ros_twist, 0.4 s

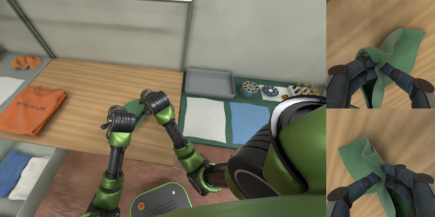R 537 -89 952, 23 11 -97, -97 -7 -24, 0, tips 0 -8 143, 12 10 144, -12 8 145. L 500 46 952, 25 -1 -97, 92 32 24, 0, tips 0 8 143, 12 -10 145, -12 -9 144. Base. Head -20 56. Camera 100 -25 1602, 52 -19 -83, -34 -94 0

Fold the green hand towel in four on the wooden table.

right_twist: {linear: {x: 0.031, y: 0.010, z: 0.103}, angular: {x: -0.01, y: 0.03, z: -0.05}}
right_gripper: {position: 0.000}
right_thumb: {thumb_x: 0.000, thumb_y: 0.000, thumb_z: 0.000}
right_index: {index_x: 0.000, index_y: 0.000, index_z: 0.000}
right_middle: {middle_x: 0.000, middle_y: 0.000, middle_z: 0.000}
left_twist: {linear: {x: 0.039, y: 0.011, z: 0.101}, angular: {x: -0.01, y: 0.01, z: -0.07}}
left_gripper: {position: 0.000}
left_thumb: {thumb_x: 0.000, thumb_y: 0.000, thumb_z: 0.000}
left_index: {index_x: 0.000, index_y: 0.000, index_z: 0.000}
left_middle: {middle_x: 0.000, middle_y: 0.000, middle_z: 0.000}
cmd_vel: {linear: {x: 0.000, y: 0.000}, angular: {z: 0.000}}
head: {pan: 0.00, tilt: 0.00}
